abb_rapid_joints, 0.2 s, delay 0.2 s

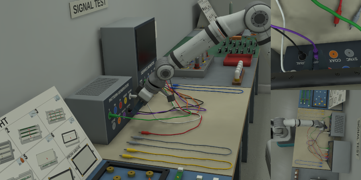R joints -2 20 104 -17 21 24, 688 -3 72, 58 -8 -81, 15 99 1, 11. Torso joints 259. Camera 380 1316 631, 21 -92 -33, -98 -20 -7
MoveAbsJ [-1.8,20.1,104.4,-16.7,21.0,24.4], vmax, fine, tool0;
g_MoveTo 10.9;
Set_torso [258.8];

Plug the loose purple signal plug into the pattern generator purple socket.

MoveAbsJ [-2.3,21.8,103.7,-18.4,20.1,26.5], vmax, fine, tool0;
g_MoveTo 0.0;
